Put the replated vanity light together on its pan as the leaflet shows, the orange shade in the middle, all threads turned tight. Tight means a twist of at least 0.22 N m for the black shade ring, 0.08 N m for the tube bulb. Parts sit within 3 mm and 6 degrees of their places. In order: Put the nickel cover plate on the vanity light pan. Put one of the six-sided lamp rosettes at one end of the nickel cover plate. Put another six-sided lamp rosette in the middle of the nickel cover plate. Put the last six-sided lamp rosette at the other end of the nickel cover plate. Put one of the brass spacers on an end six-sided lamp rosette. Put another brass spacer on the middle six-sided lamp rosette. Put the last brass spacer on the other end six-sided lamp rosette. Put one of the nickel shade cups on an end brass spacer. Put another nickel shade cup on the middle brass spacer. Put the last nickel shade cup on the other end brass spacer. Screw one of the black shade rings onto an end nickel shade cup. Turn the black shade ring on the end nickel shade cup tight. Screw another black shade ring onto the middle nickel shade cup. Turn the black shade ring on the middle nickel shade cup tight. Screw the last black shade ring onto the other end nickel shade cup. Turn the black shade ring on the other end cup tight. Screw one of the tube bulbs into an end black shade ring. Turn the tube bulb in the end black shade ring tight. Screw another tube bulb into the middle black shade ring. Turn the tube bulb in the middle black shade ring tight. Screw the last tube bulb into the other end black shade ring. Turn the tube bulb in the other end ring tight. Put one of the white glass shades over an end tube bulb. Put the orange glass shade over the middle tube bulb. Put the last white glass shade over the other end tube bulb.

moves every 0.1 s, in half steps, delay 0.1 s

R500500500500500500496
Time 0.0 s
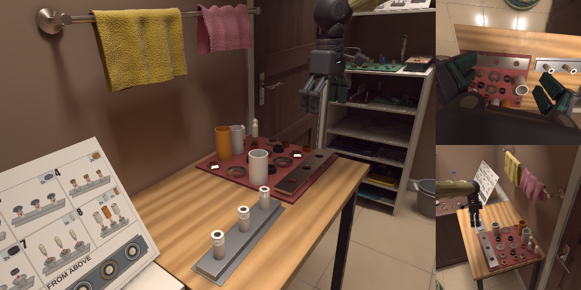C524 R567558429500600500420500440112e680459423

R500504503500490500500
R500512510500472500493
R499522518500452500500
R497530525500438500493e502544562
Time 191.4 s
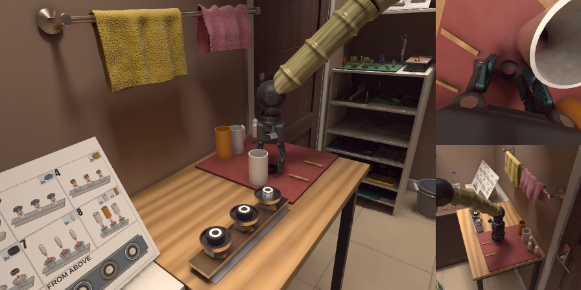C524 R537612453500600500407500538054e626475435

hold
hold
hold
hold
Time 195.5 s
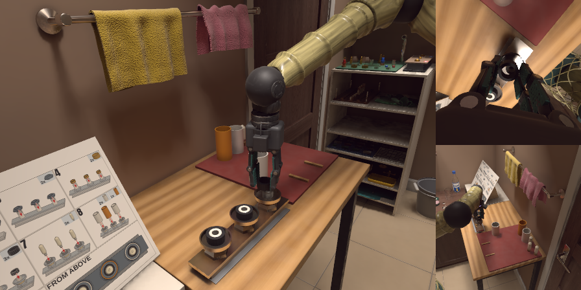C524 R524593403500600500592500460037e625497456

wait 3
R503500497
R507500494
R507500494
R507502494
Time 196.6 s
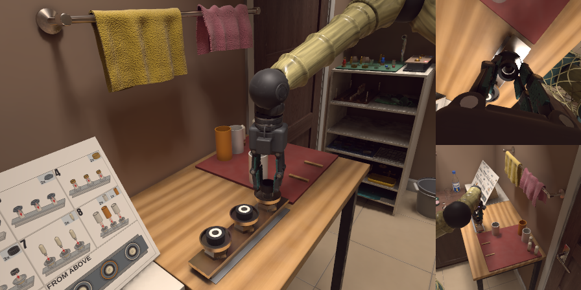C524 R526594401500600500592500460037e626496456

R500510500
R500510500
R500510500
R499510498
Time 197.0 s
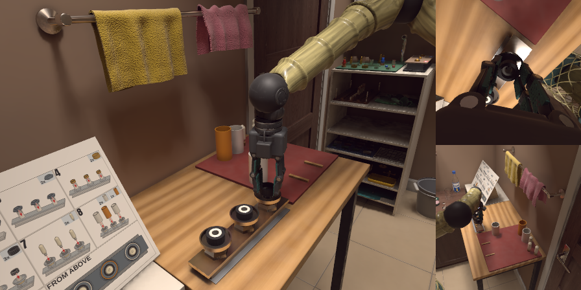C524 R526597401500600500592500460037e625497456

R499510498e497510505
R500500500
Re501496498
hold
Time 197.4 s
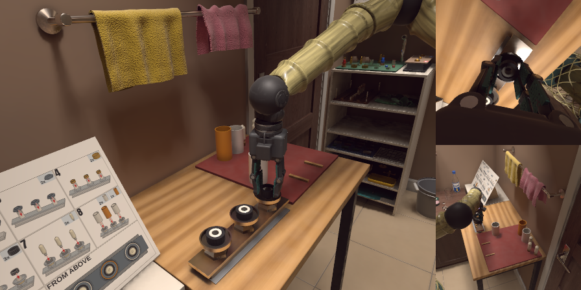C524 R526598401500600500592500460037e624498456

hold
hold
hold
R499500498500506500500
R499502498500540500500
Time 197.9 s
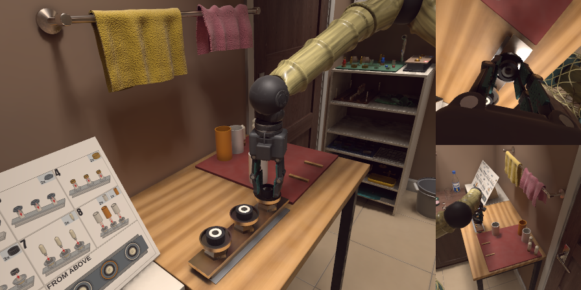C524 R526598401500600500592500460037e624497456

R499502498500578500500e498466471
R499504498500600500500
R500504500500608500500e495452456
R500502500502610499500e494452452
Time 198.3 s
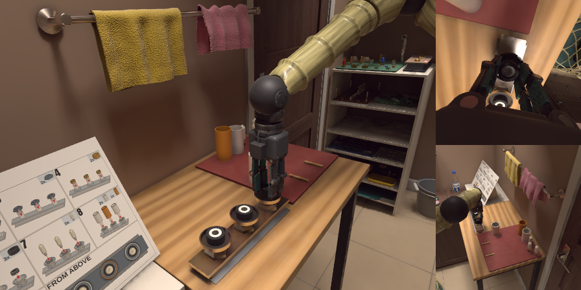C524 R526598401500600499561500421037e624490450

R500502500502610499500
R502502499500614500500e493446435
R501502498502616499500
R501502498502616499500e488450424
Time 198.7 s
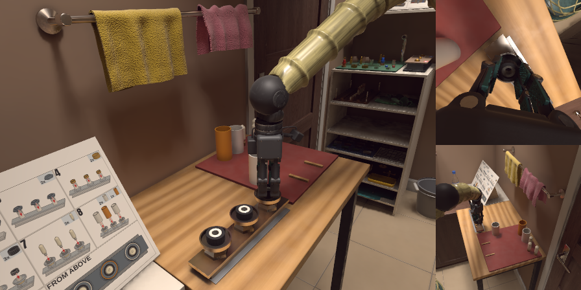C524 R526598401500600499480499402037e623479438

R501502498500616500500
R501502498499616498500
R501500498501616498500e482456405
R501500498502616499500
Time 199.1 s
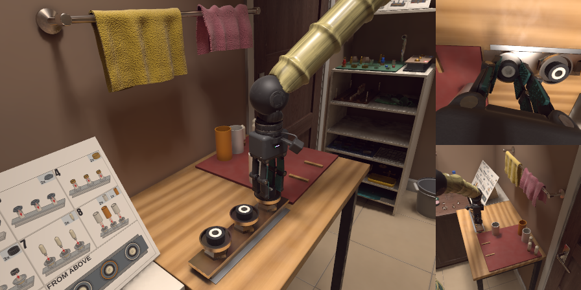C524 R526598401500600499411499454037e620468421

R501500498502616499500e478466398
R499500498501608498500
R500500500501598498500
R500500500501562498500e487490441
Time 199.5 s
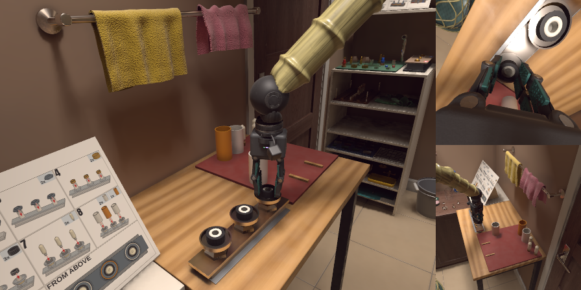C524 R526598401500600499408500539037e616461400

R500500500502524499500
hold
hold
R499500498500474500511
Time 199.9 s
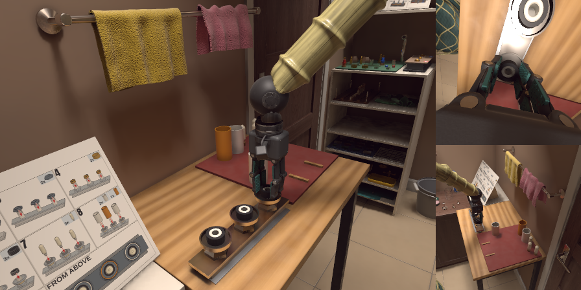C524 R526598401500600500422500563037e615460393

R499500498500446500500e510508547
R500500500500418500500
R500500500500394500500e519524590
R500500500500384500500
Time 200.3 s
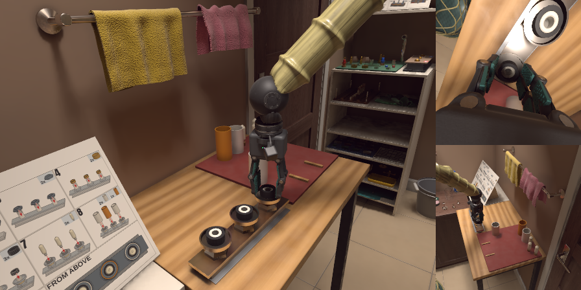C524 R526598401500600500405500530048e617462402

R500500500500384500500e517538597
R499500498500384500500
R500502500500386500500e512548590
R500502500499384498500
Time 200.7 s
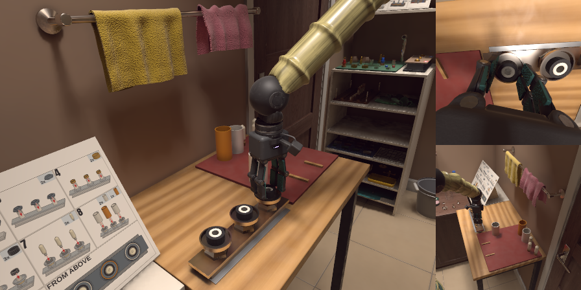C524 R526598401500600500417500444048e621469423

R500500500499384498500e511554578
R500500500500384500500
R500502500498384501500e508556569
R499502498498386501500e504558563
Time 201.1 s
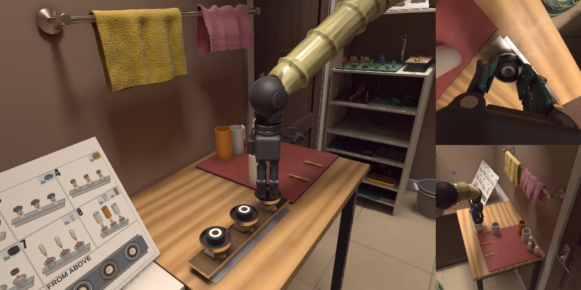C524 R526598401500600500491500400048e623481440

R500502500500390500500
R501500498500392500500e503552545
R499498498500390500500
R498502501500390500500e499550540
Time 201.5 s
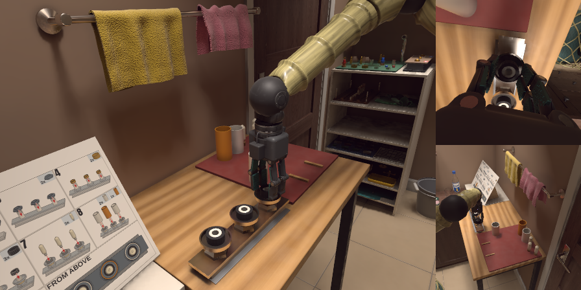C524 R526598401500600500570500428048e624493452

R499502498500394500500
R501502498500394500500e499546532
R501500498500394500500
R500500500499396498500e499542525
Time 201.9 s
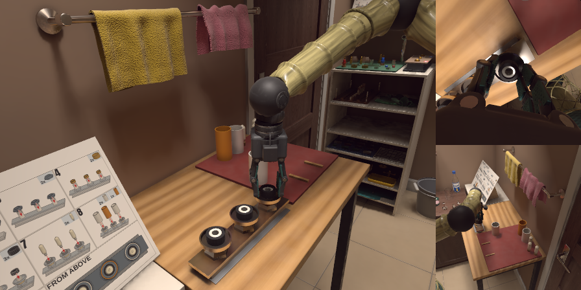C524 R526598401500600500600500504048e624503460

R500500500499394498500
R500502500500396500500e498540521
R500500500500396500500
R500500500500400500500e499534517
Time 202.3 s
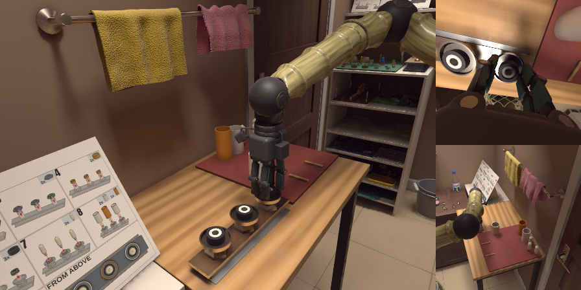C524 R526598401500600500566500575048e624512465

R499500498500416500500
R499500498500436500478
R500500500500464500500
hold
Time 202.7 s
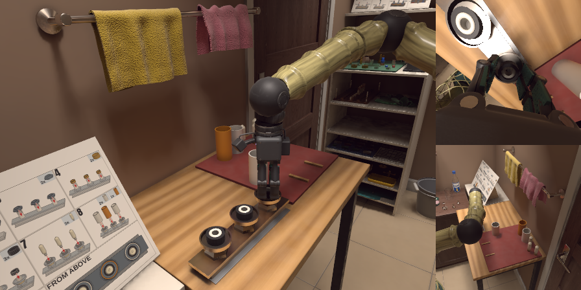C524 R526598401500600500508500600046e624517467

hold
hold
hold
R499500498500524500500e500502500
R499500498500552500500
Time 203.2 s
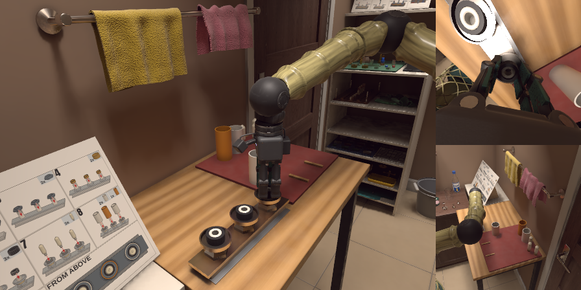C524 R526598401500600500503500600037e624517468

R499500498498576501500
R499500498500592500500e503472489
R499500498500602500500
R499500498500604500500e504466484
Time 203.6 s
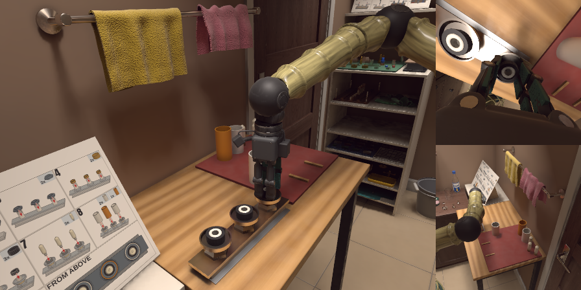C524 R526598401500600500554500584037e624513465

R499500498500604500500
R499500498501606502500e502462479
R499500498501608502500
R499500498500606500500e500458473
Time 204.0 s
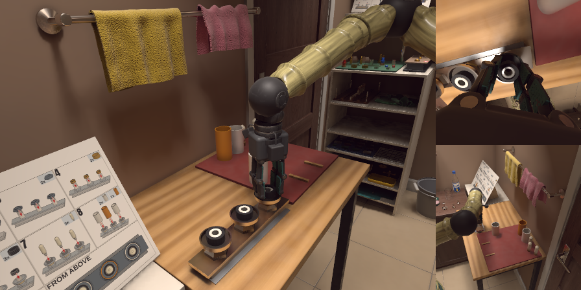C524 R526598401500600500598500519037e624505461

R499500498500604500500
R499500498502606501500e500456466
R499500498502606501500
R499498498500606500500
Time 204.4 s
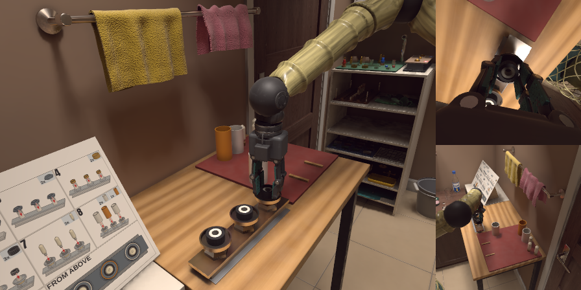C524 R526599401500600500581500441037e624496454

R499498498502608499500e494450452
R499498498502612499500
R498498499502616499500e492446440
R498498499502618499500
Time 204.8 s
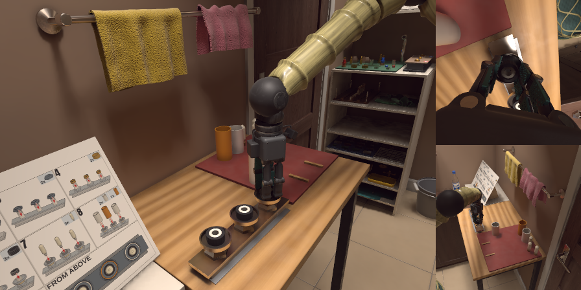C524 R526599401500600499511499401037e623485444

R498498499502616499500e491446428
R499498498502616499500
R500498500502616499500e487448414
R500496500502616499500
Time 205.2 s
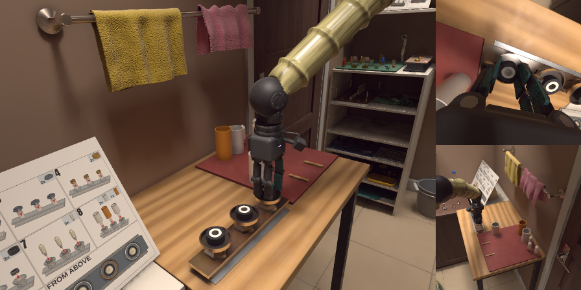C524 R526599401500600499429499430037e621473429

R500496500502616499500e484458405
R500496500504616499500
R500496500502614499500e479468402
R500496500501594498500
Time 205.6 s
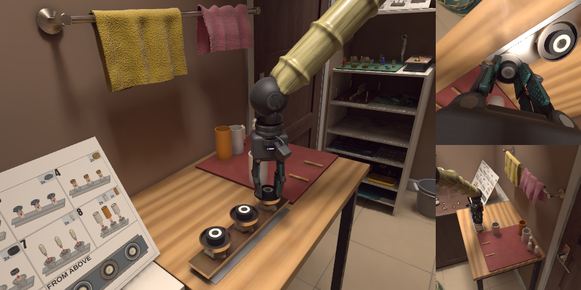C524 R526599401499600499401500512037e618464408

R500496500501570498500
R500496500501540498500
R500496500501514498500
hold
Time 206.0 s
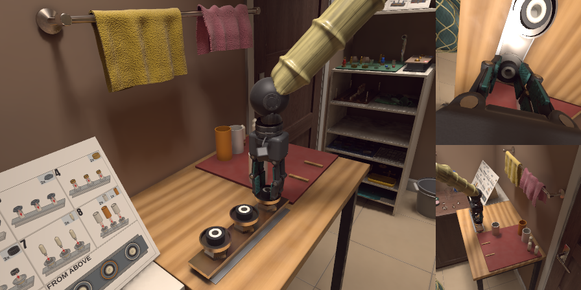C524 R526599401499600500421500562037e615460395

hold
R500496500500476500510e508504527
R501496498500446500500
R501496498499416498500e516518575
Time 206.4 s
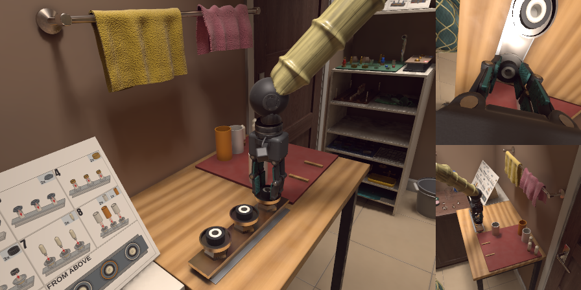C524 R526599401500600500418500557038e615461396

R500500500499394498500
R499504502500386500500e517536599
R500502500500386500500
R501500498500384500500e515544592
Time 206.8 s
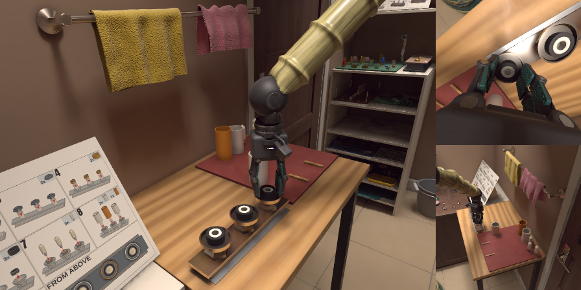C524 R526599401500600500401500486047e619466414

R499500498499384498500
R500502500499386498500e510552583
R500502500498384501500
R500500500498384501500e511556572
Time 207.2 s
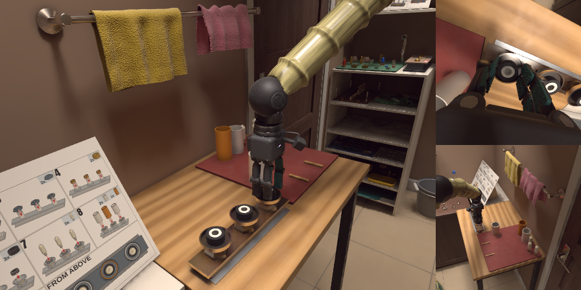C524 R526599401500600500449500414047e622476433

R500500500500384500500
R500502500500386500500e505554557
R499502498500390500500e503554553
R500500500500392500500
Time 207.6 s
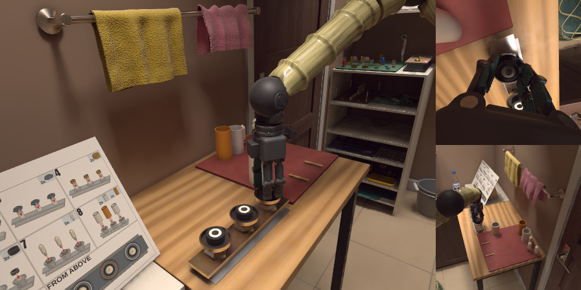C524 R526599401500600500535500406047e624488448

R500500500500394500500e501548539
R501500498499394498500
R501502498499396498500e500546534
R499500498500396500500
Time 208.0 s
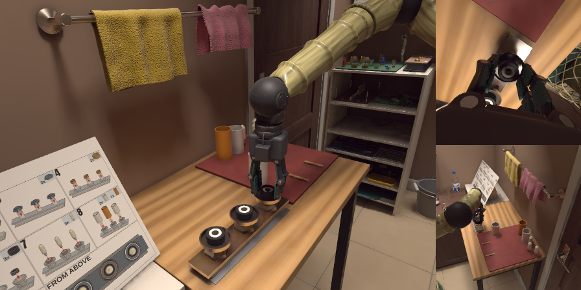C524 R526599401500600500593500462047e624498457

R500502500500396500500e500544527
R500500500500394500500
R500500500498394501500e498540521
R499500498500396500500e498540521
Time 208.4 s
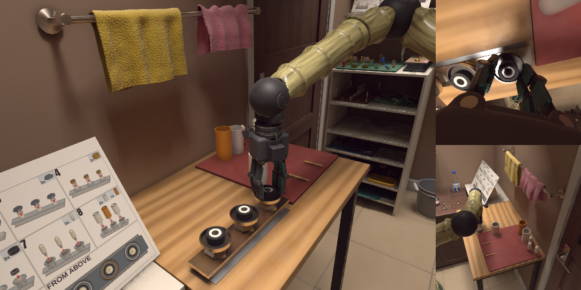C524 R526599401500600500591500541047e624508463

R500502500500396500500
R500502500499398498500e499534517
R499500498499414498500
R499500498500434500478
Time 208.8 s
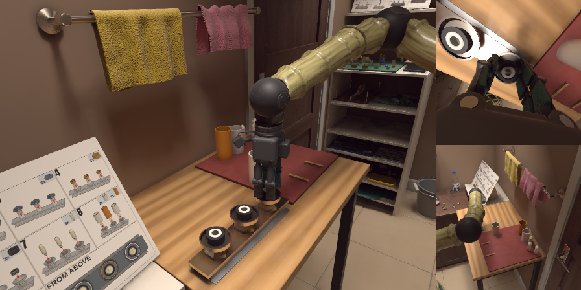C524 R526599401500600500535500594047e624516467

R500500500500460500500e500516508
hold
hold
hold
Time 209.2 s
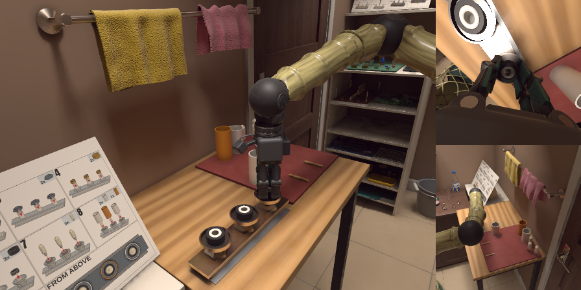C524 R526599401500600500503500600037e623519468

hold
R499498498500526500500
R499498498500552500500
R499498498501576502500e503478491
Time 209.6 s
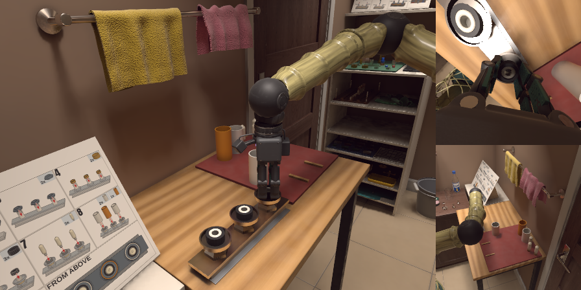C524 R526599401500600500516500599037e623518468

R500498500501592502500
R500498500500602500500e502468485
R499498498500604500500
R499498498501606502500e502462480
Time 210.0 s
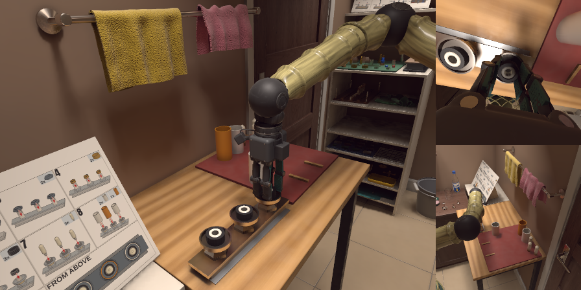C524 R526599401500600500577500564037e624512465

R499498498501606502500
R500498500500606500500e501460477
R499498498502606499500e501460475
R499498498502606501500
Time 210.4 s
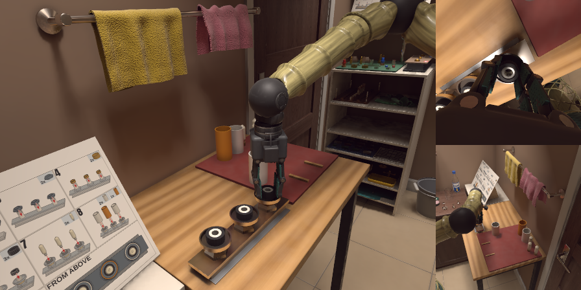C524 R526599401500600499599500488037e624504460

R499498498502606501500e500454466
R499498498502606499500
R500498500502606499500e498450459
R499498498502610501500
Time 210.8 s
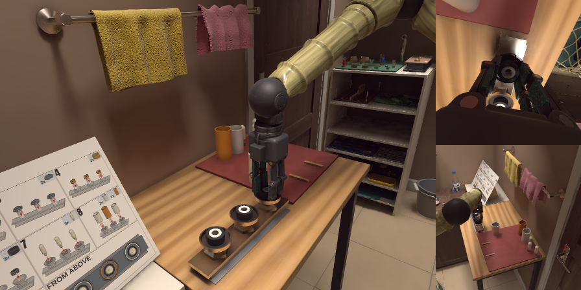C524 R526599401500600499560499420037e624494453

R499496498502610499500e497446449
R499496498502610499500
R499496498502612499500e494446437
R499496498502616499500
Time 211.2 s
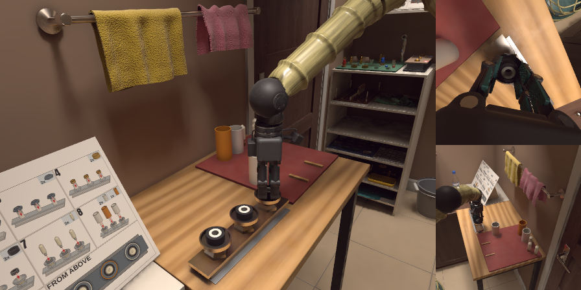C524 R526599401500600499479499402037e623483442

R499496498502616499500e489446422
R499496498502616499500
R499496498502618499500e486450410
R499494498502616499500
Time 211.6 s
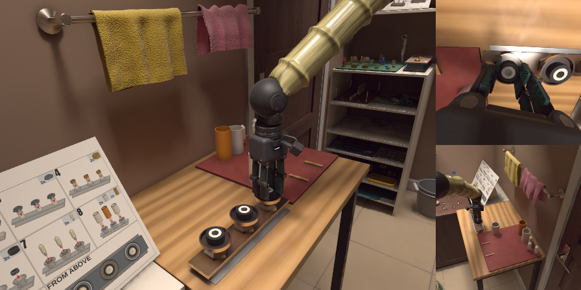C524 R526600401500600499410499456037e621472426

R499494498501614498500e482460405
R499494498501614498500
R500494500501598498500e482474413
R500494500501574498500
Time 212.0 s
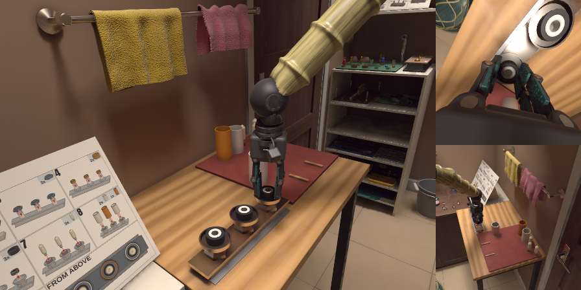C524 R526600401499600499408500539037e617463406

R500494500502544499500
hold
hold
R500494500500476500510e508504527
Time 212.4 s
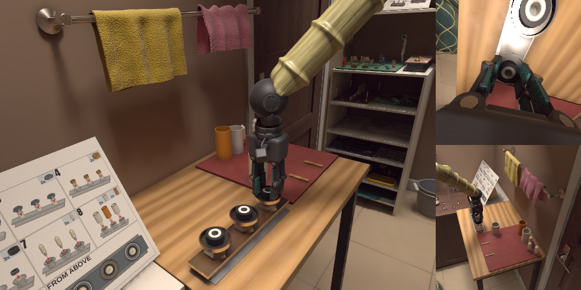C524 R526600401500600500422500563037e615461396

R500494500500446500500
R500494500500416500500e517518572
R502502499499394498500
R500504500500386500500e518536595
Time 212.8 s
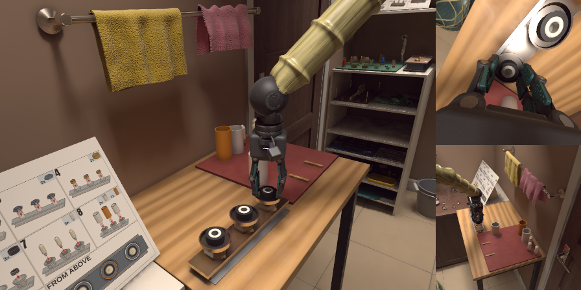C524 R526599401500600500402500519047e617463406

R500502500500386500500
R502500499500384500500e515546592
R500500500500384500500
R500502500500384500500e510554583
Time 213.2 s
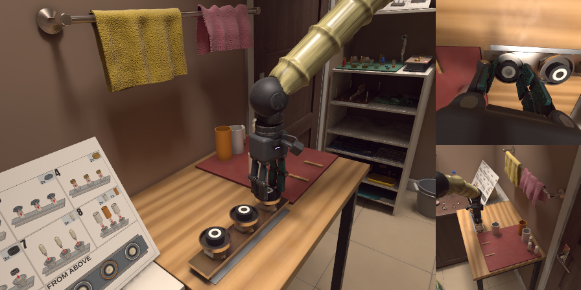C524 R526599401500600500424500435047e621471426

R499502498499386498500
R500502500499388498500e507556567
R500500500500388500500
R500500500498388501500e507554557
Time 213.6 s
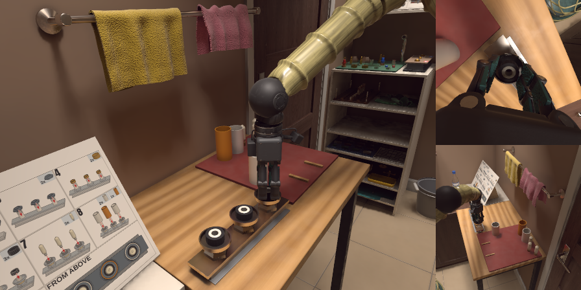C524 R526599401500600500501500400047e623483442

R499500498498390501500
R499502498500392500500e501552546
R499502498500394500500
R500500500499394498500e500546535
